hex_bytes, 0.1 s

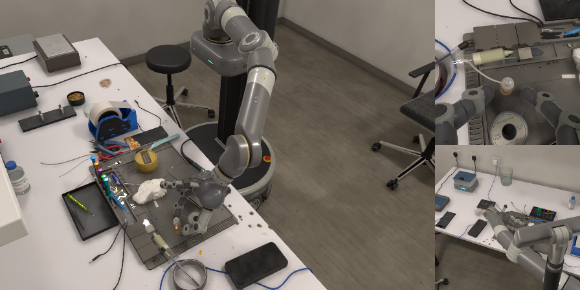R -59 860 628, -56 80 -21, -38 -2 92, 38, tips 0 -31 176, 30 123 158, 0 29 178, -30 124 157. Camera 905, 3 67 74, 100 -5 0

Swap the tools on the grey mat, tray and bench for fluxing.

7F97FF771800800800C10800800800800800800800800800800800800
